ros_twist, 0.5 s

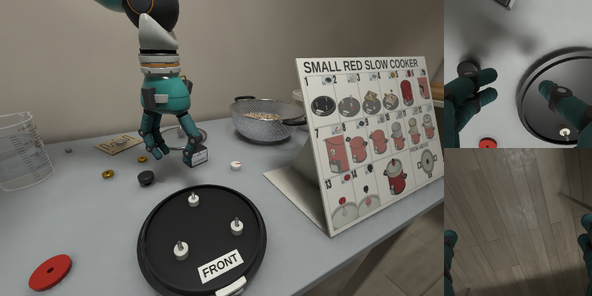R 440 -375 301, 0 0 -100, 71 71 0, 126, tips 0 -75 146, 12 74 147, -12 74 147. L 366 307 96, 0 2 -100, 22 -97 -1, 44, tips 0 31 146, 12 -30 147, -12 -30 146. Base. Head 36 29. Camera 182 53 273, 71 51 -48, 59 -81 0

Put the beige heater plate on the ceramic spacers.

right_twist: {linear: {x: 0.000, y: 0.000, z: 0.000}, angular: {x: 0.00, y: 0.00, z: 0.00}}
right_gripper: {position: 0.126}
right_thumb: {thumb_x: 0.000, thumb_y: 0.000, thumb_z: 0.000}
right_index: {index_x: 0.000, index_y: 0.000, index_z: 0.000}
right_middle: {middle_x: 0.000, middle_y: 0.000, middle_z: 0.000}
left_twist: {linear: {x: 0.036, y: 0.247, z: -0.014}, angular: {x: -0.03, y: -0.01, z: 1.01}}
left_gripper: {position: 0.044}
left_thumb: {thumb_x: 0.000, thumb_y: 0.000, thumb_z: 0.000}
left_index: {index_x: 0.000, index_y: 0.000, index_z: 0.000}
left_middle: {middle_x: 0.000, middle_y: 0.000, middle_z: 0.000}
cmd_vel: {linear: {x: 0.000, y: 0.000}, angular: {z: 0.000}}
head: {pan: 0.00, tilt: 0.00}
